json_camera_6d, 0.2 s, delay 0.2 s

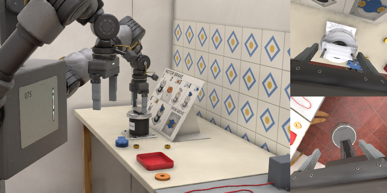R -112 12 1313, -1 98 21, -29 19 -94, 110. L -26 50 2130, -1 98 20, 36 20 -91, 110. Camera 621, 1 -98 -21
{"right": {"position": [-0.112, 0.012, 1.313], "rotation": [0.958, 0.072, -0.279, -0.287, 0.193, -0.938], "gripper": 0.110}, "left": {"position": [-0.026, 0.050, 2.130], "rotation": [0.933, -0.060, 0.354, 0.359, 0.196, -0.912], "gripper": 0.110}}

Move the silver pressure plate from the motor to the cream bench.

{"right": {"position": [-0.112, 0.013, 1.312], "rotation": [0.958, 0.072, -0.279, -0.288, 0.194, -0.938], "gripper": 0.110}, "left": {"position": [-0.025, 0.049, 2.130], "rotation": [0.933, -0.062, 0.353, 0.359, 0.198, -0.912], "gripper": 0.081}}
